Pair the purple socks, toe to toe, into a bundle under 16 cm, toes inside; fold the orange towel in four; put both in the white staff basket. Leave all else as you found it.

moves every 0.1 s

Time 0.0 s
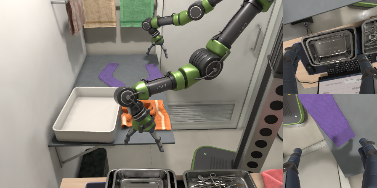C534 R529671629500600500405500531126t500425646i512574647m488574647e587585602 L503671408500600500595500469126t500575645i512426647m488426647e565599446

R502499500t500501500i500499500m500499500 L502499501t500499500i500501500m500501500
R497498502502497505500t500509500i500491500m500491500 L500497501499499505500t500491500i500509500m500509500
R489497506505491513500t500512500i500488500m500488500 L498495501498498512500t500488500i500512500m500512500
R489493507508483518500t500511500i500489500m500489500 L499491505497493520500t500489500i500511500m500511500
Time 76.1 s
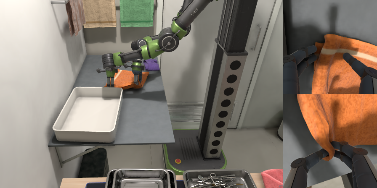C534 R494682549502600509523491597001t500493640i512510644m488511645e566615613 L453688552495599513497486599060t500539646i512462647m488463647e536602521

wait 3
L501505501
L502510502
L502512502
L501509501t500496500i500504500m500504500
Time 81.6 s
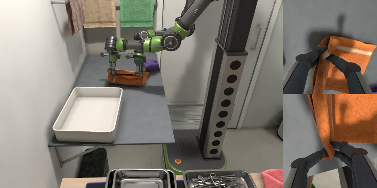C534 R497672562500600501523499597001t500492640i512510644m488511645e575618621 L454673573487599506514495599000t500498643i512488649m488478644e542604530

R511492547497500501500 L510492546496505501500
R511502547497500501500 L510501546497504501500
R511510546496500501500 L510510545497504500500
R511519544495500501500 L510518542495504501500
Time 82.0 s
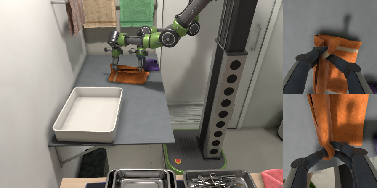C534 R500673577499600496523504597001t500492641i512509644m488511645e585619627 L457673588487599503519500598000t500498643i512488649m488479644e541602537

R510525540494500502500 L509524539493504501500
R509529535493500502500 L509528534491503502500
R507529528493500502500 L507528527491502503500
R505523519 L505521518493501503500
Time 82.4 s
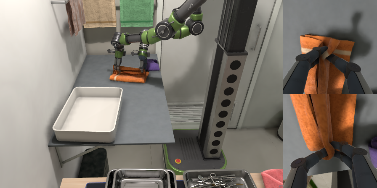C534 R502681588497599489523511597001t500492641i512509644m488511644e592618629 L460682599486599494522509597000t500498643i512488649m488479644e536596546

R504515511497500500500m500480490 L504514510
R503507504
hold
hold
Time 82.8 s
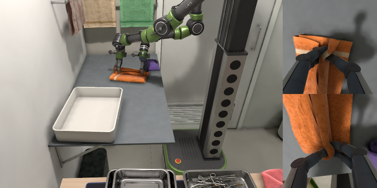C534 R503685591497599486523514596001t500492641i512509644m488511644e593618629 L460685601484598491522512597000t500498643i512488649m488479644e534593550

R501500499
L501499500
hold
hold
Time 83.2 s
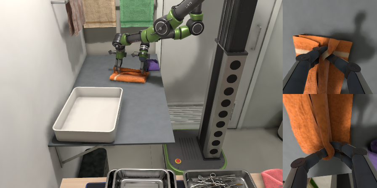C534 R503685591497599486523514596001t500492641i512509644m488511644e593618629 L460685602484598491522512597000t500498643i512488649m488479644e534593550

hold
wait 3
R501500500502500500500 L502499502501500500500
R502500501504500500500 L502500505503500500500
R502500501506500499500 L503500508505501499500
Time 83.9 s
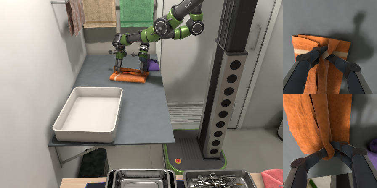C534 R503685591497599489523511597001t500492641i512509644m488511644e593618629 L460686603484598493522510597000t500498643i512488649m488479644e534593550

R502500501507500499500 L504500509506501499500
R501501501506500499500 L503500507
Rt500521488 L502500504503500499500i500536481
R501500500t500514493i500488494m500487494 L502499501t500485489i500527487m500505500
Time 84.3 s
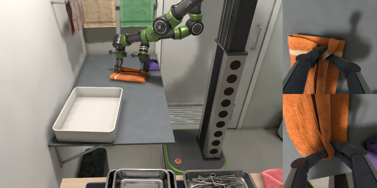C534 R503686592499600495523505597001t500492641i512509644m488511644e592618629 L461686605485599498523506597000t500498643i512488649m488479644e533592551

R502498500t500498501i500501500m500500499 L502497500t500506498i500507494m500502501
R502497500t500487505i500510502m500509502 L502496500t500522502i500492497m500501502
R502496500501500500500t500486505i500510502m500509502 L502496500t500516503i500497498m500509502
R501498501504500499500t500487504i500510502m500508502 L503498502503500500500t500523504i500489499m500501502
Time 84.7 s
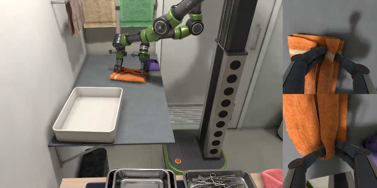C534 R503685592499600496523505597020t500481645i512518646m488518646e592618629 L461685606486599498523505597014t500515645i512486646m488482647e533592550

R501500502509500497500t500495501i500504501m500503501 L503500505507501499500t500515501i500488500m500495501
R502502506517500496500t500499500 L505501510513501499500t500510500i500490500m500492500
R503502510523500494500t500501500 L507501516518502498500t500503500
R504499515526500494500 L509499521521501498500
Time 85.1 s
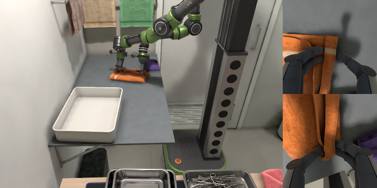C534 R504686595504599515523485596025t500478646i512520647m488520647e589619629 L462686610487598513524490597035t500527646i512475646m488474647e533593549

R506496517525500494500t500501500 L510497524521501499500
R506493520521500495500 L509494526519501500500
R506490520517500496500 L510492524515501500500m500501499
R505483518 L508485520
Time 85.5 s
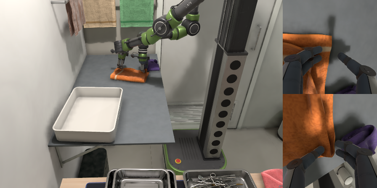C534 R506684602509592538521461590024t500479646i512520647m488520647e585619628 L465684619488594533525471592035t500527646i512475646m488474647e533592549

R504477513502500500500t500496500i500504500m500504500 L505479512502500501500t500504500i500496500m500497500
R502474503494500502500t500488500i500512500m500512500 L500474497495499502500t500512500i500487500m500488500
R500475492488500502500t500480500i500520500m500520500 L495472480491499503500t500515500i500485500m500485500
R496480479487500502500 L490477464490499503500
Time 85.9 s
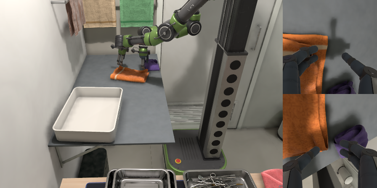C534 R506676603508595531522468592052t500465646i512534647m488534647e588619628 L464676618486595528525476594058t500538646i512463647m488463647e539598546

R493487469488501501500 L486484453492499503500
R489495461492501501500 L483494447495499502500
R488502455494500501500 L482501444497499502500
R487508452496500501500 L484507446499499502500
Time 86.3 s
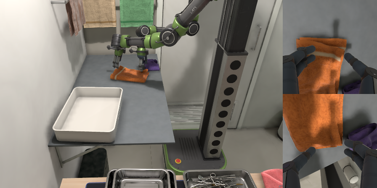C534 R503674592507597523523476594065t500458646i512540647m488540647e584619627 L459674603483596523525482595065t500542646i512460646m488460646e541602539

R487511452496500502500 L487511450501500503500
R489511459 L490511461502500503500
R492509469498500502500 L493509472502500503500
R496505483 L497506484
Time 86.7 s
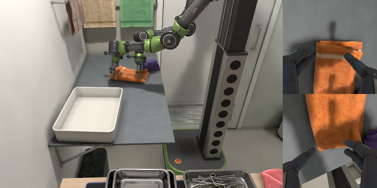C534 R498678576505598520523480595065t500458646i512541647m488540647e577618623 L455678587480595524525481595066t500542646i512459646m488459646e541603533

hold
R501500499
hold
L501499500
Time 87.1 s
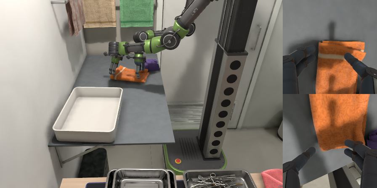C534 R498678576505598519523480595065t500458646i512541647m488540647e576618622 L455678586480595524525481595066t500542646i512459646m488459646e541604532

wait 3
R501500499 L501499499
hold
L501499499
hold
hold
R501503500 L502503500501500500500
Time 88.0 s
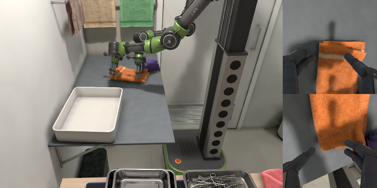C534 R498678575505598519523480595065t500458646i512541647m488540647e576618622 L455678586480595524525481595066t500542646i512459646m488459646e541604532

R501509500501500500500 L502508501
R501518501502500500500 L504517502502500500500
R501524501503500500500 L505524503502500499500
R501526501 L505526503502501499500
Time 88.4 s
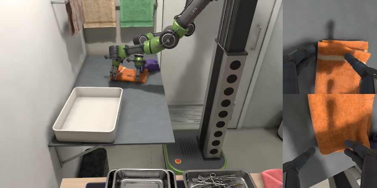C534 R498684576505598521523478595065t500458646i512541647m488540647e575618622 L456684587480594526525479594066t500542646i512459646m488459646e540603533

R501523500502500500500 L504522502502501500500
R500517500 L503516501
R501511500t500504500i500496500m500496500 L502510500t500496500i500504500m500504500
R501505502t500508499i500494499m500494499 L502504501
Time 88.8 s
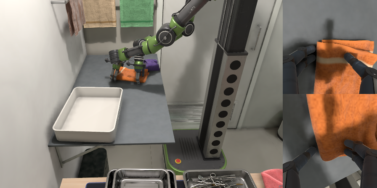C534 R498690575505597522523477595062t500460646i512539647m488539647e574617621 L456689587480594528526478594063t500540646i512461647m488461646e536599534

R502504504t500518497i500485498m500485498 L503504503t500486498i500511499m500510500
R502504507t500529492i500478495m500478495 L503504505t500476494i500518497m500519498
R502503506t500530490i500476494m500476494 L504504507t500473492i500521495m500525496
R502501506t500527489i500475493m500475493 L504503507t500470488i500526493m500530493
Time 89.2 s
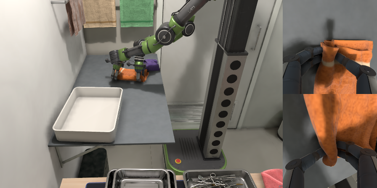C534 R498691577505597523523477594013t500489638i512519642m488519643e574618621 L456691589480594527526478594020t500516640i512480643m488478644e534598535

R502500505t500517494i500480495m500480495 L503501506t500477490i500522493m500524493
R503500504t500510498i500486498m500485497 L503500504t500487496i500515497m500517496
R503501504t500512496i500485497m500485496 L503501504t500486495i500517495m500516495
R503503505t500516493i500483494m500482494 L503501505t500484494i500519494m500518494
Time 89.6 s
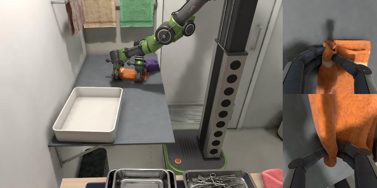C534 R498691578505597523523477594009t500489640i512515644m488516644e575618622 L457691590480594528526478594009t500510639i512484644m488484644e534598535

R503503506t500519491i500482493m500481493 L503502506t500483493i500520493m500519493
R503503507t500520490i500481492m500480492 L503502507t500483492i500521492m500520492
R504504508t500521490i500481492m500480492 L503502507t500482491i500521491m500521492
Ri500481492 L503502507i500520491
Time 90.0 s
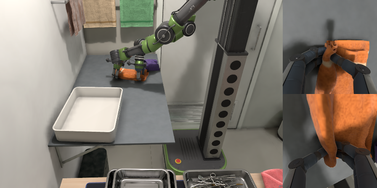C534 R499691579505597522523477595008t500489640i512513644m488514644e576618623 L457691591480594528526478594006t500508639i512486644m488484644e534597536

R504505507i500481492m500480491 Lm500522492
L503503506
R504505507t500522489
R504505507 L503504506t500482491
